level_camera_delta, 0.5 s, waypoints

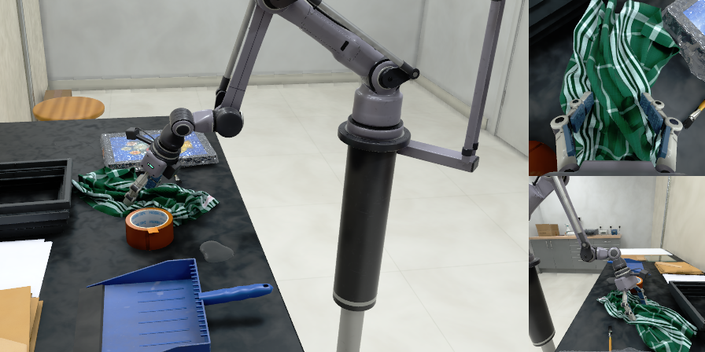R -270 696 1339, -46 86 21, 40 -1 92, 82. Camera 1431, 2 43 90, 100 -4 0

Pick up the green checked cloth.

R505496498500500500480
